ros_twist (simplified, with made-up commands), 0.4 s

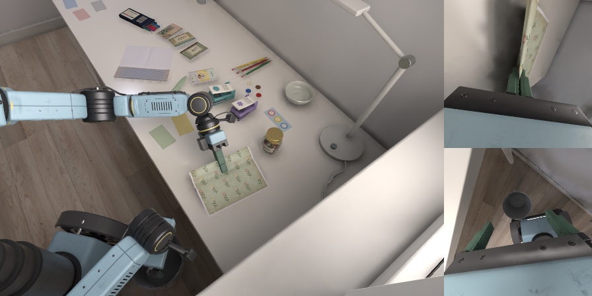R 449 120 -9, 0 0 -100, 0 -100 0, 110. L 559 381 28, 45 -59 -67, 42 -53 74, 2. Camera 597 0 758, -6 53 -85, 98 18 4

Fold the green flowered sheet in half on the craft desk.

right_twist: {linear: {x: 0.000, y: 0.000, z: 0.000}, angular: {x: 0.00, y: 0.00, z: 0.00}}
right_gripper: {position: 0.110}
left_twist: {linear: {x: -0.022, y: 0.026, z: 0.021}, angular: {x: 0.15, y: 0.10, z: -0.03}}
left_gripper: {position: 0.042}
